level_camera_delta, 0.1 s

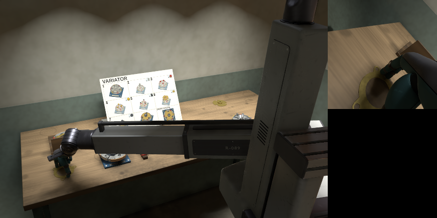R -415 810 986, 1 100 -1, -67 1 75, 76, tips 15 2 122, 24 93 122, 6 93 123, -9 32 78, -18 32 70. Base. Camera 1674, 1 46 89, 100 -2 0

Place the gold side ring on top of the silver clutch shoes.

R500503500499500500493t500504500i500491501m500496500r500500499l501500500 B500500500
